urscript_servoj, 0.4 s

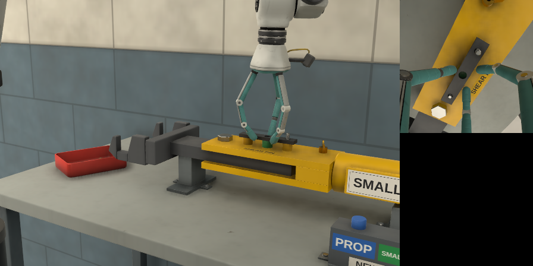R joints 94 34 -117 70 -77 67 32, 621 -185 157, 1 3 -100, -100 0 -1, 39, tips 0 -26 199, 22 13 200, -22 13 199. Torso joints 481. Base. Camera -342 -616 420, 82 52 -24, 53 -85 1
servoj([1.6412, 0.6021, -2.0484, 1.2260, -1.3432, 1.1607, 0.5580])
rq_move(199)
set_thumb([0.000, -0.026, 0.199])
set_index([0.022, 0.013, 0.200])
set_middle([-0.022, 0.013, 0.199])
set_torso([0.481])
set_base([0.000, 0.000, 0.0000])

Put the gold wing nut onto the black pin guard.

servoj([1.6820, 0.6413, -2.0381, 1.2219, -1.3289, 1.2101, 0.5430])
rq_move(197)
set_index([0.020, 0.011, 0.199])
set_middle([-0.020, 0.012, 0.198])
set_base([0.000, 0.000, 0.0001])
